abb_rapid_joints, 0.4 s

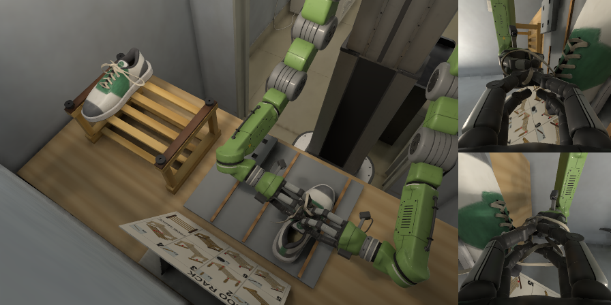R joints 3 2 37 50 114 -112 -54, 532 26 148, 2 98 -22, 1 22 98, 0, tips 18 -4 144, 18 10 144, -18 2 140, -18 -9 145. L joints 11 9 42 33 120 -125 -55, 547 47 147, -2 -97 -23, 1 23 -97, 0, tips 18 2 143, 18 -9 145, -18 -12 146, -18 11 146. Torso joints 751. Base. Camera 880 50 1024, -39 -30 -87, -55 84 -4
T_ROB_R: MoveAbsJ [2.8,2.2,37.1,50.5,113.8,-111.7,-54.3], vmax, fine, tool0;
T_ROB_R: g_MoveTo 0.0;
T_ROB_R: Set_thumb [18.3,-4.4,144.2];
T_ROB_R: Set_index [18.4,10.2,144.4];
T_ROB_R: Set_middle [-18.4,1.7,140.3];
T_ROB_R: Set_ring [-18.4,-9.0,145.3];
T_ROB_L: MoveAbsJ [11.4,8.7,42.3,32.9,119.5,-125.3,-55.0], vmax, fine, tool0;
T_ROB_L: g_MoveTo 0.0;
T_ROB_L: Set_thumb [17.9,2.0,142.6];
T_ROB_L: Set_index [18.4,-9.2,144.6];
T_ROB_L: Set_middle [-18.4,-12.3,146.2];
T_ROB_L: Set_ring [-18.4,11.0,146.3];
Set_torso [751.4];
Set_base [0.0,0.0,0.0];

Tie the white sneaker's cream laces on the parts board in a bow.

T_ROB_R: MoveAbsJ [1.8,0.5,40.3,53.5,106.6,-112.4,-49.7], vmax, fine, tool0;
T_ROB_R: Set_thumb [18.4,4.4,139.7];
T_ROB_R: Set_index [18.4,-3.2,138.0];
T_ROB_R: Set_middle [-18.4,-2.2,138.6];
T_ROB_R: Set_ring [-18.4,-1.3,141.4];
T_ROB_L: MoveAbsJ [10.7,6.2,46.0,36.4,112.7,-124.9,-52.0], vmax, fine, tool0;
T_ROB_L: Set_thumb [17.9,-2.2,140.6];
T_ROB_L: Set_index [18.4,2.3,139.2];
T_ROB_L: Set_middle [-18.4,-12.6,146.3];
T_ROB_L: Set_ring [-18.4,11.3,146.4];
Set_base [0.0,-0.1,0.0];
